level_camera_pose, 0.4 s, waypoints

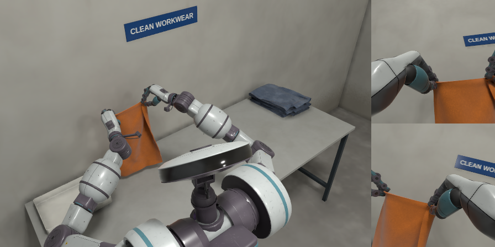R -255 864 1418, -69 66 30, -42 -71 57, 2, tips 18 44 153, 31 62 155, 6 72 156. L -411 870 1303, -19 37 91, 49 84 -24, 0, tips 20 -48 153, 31 -62 155, 7 -60 154. Base. Camera 2176, -3 58 81, 100 4 0
R436716604431566530458429557002t500500500i500500500m500500500 L397717576481537591549584476000t500500500i500500500m500500500 B500500500

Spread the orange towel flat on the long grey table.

R436716606431565530458429557000t507531488i497480490m500488494 L396716577480536591547585476000t505470488i497521491m500507496
